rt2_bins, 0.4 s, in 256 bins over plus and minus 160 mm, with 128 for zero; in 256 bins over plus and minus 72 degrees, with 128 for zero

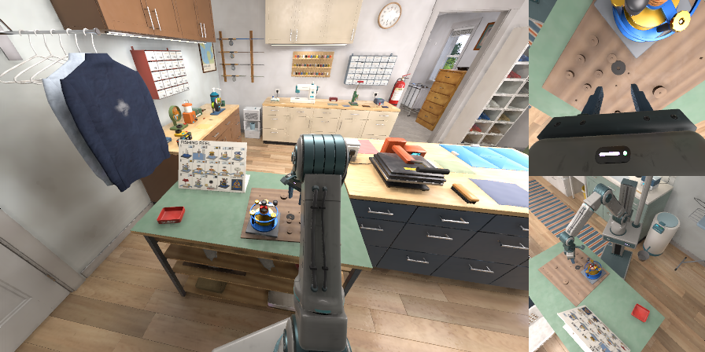R 569 -215 970, -1 1 -100, 91 42 0, 50. Base. Camera 23 122 1540, 78 -26 -57, -31 -95 0

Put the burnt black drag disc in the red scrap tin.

0 128 129 121 129 128 129 138 128 128 128
